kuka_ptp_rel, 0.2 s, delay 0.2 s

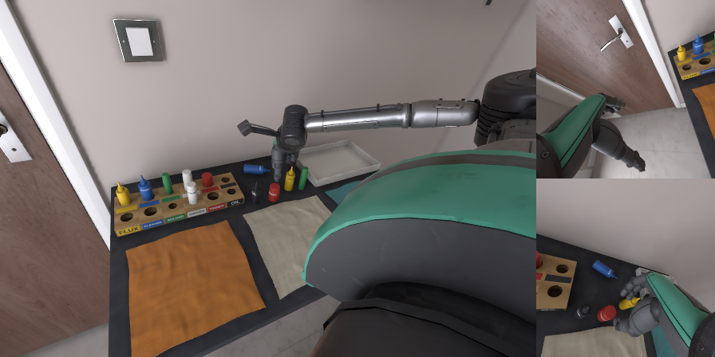R joints 45 103 -58 117 51 -61 87, 406 -525 109, 0 0 -100, 60 -80 0, 41, tips 15 19 125, 24 74 125, 6 75 126, -10 41 66, -21 39 59. L joints 73 39 -65 124 43 -98 71, 461 64 192, 0 0 -100, -100 0 0, 96, tips 15 12 123, 21 -106 124, 4 -106 125, -13 -107 122, -28 -104 102. Torso joints 259. Base. Head -50 35. Camera 103 -68 523, 45 -63 -63, -76 -64 8

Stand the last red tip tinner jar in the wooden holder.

R: PTP_REL {A1 -0.42, A2 -0.47, A3 -0.44, A4 -0.31, A5 -0.84, A6 0.42, A7 0.66}
R: GRIP(41.3)
L: PTP_REL {A1 0.01, A2 -0.04, A3 -0.02, A4 -0.07, A5 -0.01, A6 0.02, A7 -0.02}
